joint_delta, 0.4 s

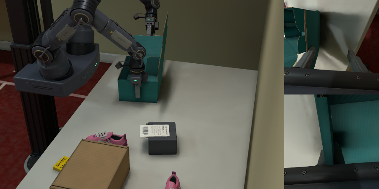R joints 0 45 11 102 -41 44 31, 469 -143 41, 1 0 -100, -15 99 0, 9. L joints 55 32 21 102 18 60 -39, 398 308 103, 12 -73 -67, -11 66 -74, 75. Torso joints 492. Base. Camera 962 -1692 1046, -25 81 -53, 96 28 -2

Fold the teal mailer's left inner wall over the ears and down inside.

R502510497497499497499499 L404417544578549449608500 B500500500
